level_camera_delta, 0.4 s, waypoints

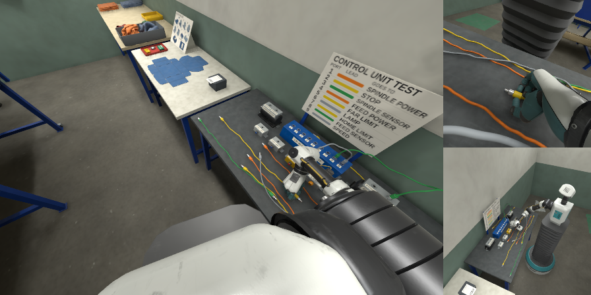R 361 733 216, 28 91 -31, -80 5 -60, 5, tips 17 33 107, 18 62 108, 7 43 74, -10 40 66, -22 39 59. Base. Head -18 55. Camera 730, 0 82 57, 100 0 0

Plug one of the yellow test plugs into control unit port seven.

R501501500500500499495t503520487i504480487m500500497r500500497l501500498 B500500500 E500500
